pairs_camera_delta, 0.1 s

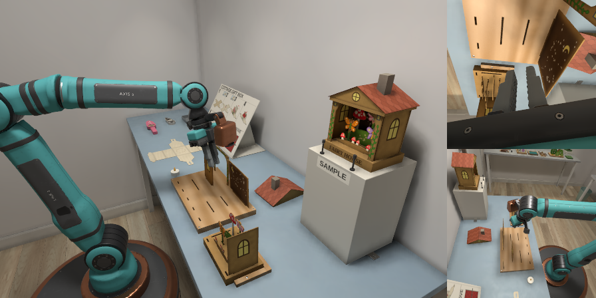R -33 43 896, 27 94 22, 66 -35 66, 15. Camera 587, -3 -90 -44

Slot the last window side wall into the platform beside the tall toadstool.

position x=-13 y=-24 z=+51 rotation rx=+0.7 ry=+10.6 rz=+5.6
